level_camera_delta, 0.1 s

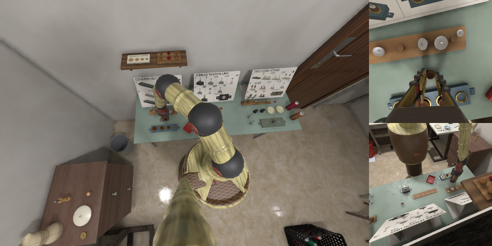R -175 1099 463, 0 100 0, 100 0 -8, 24. Base. Camera 1127, 0 93 36, 100 0 0

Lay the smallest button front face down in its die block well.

R504483497500485500476 B500500500
